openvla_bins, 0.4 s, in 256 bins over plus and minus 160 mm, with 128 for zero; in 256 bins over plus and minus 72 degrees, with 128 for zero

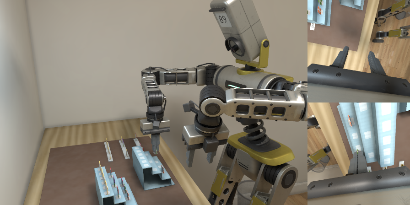R 7 184 1109, 2 96 29, -96 10 -26, 0. L 130 163 777, -5 80 60, 96 -12 24, 52. Base. Camera 605, -2 -96 -29

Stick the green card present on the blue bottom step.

138 137 107 128 127 129 0 128 128 128 128 128 128 121 128 128 128
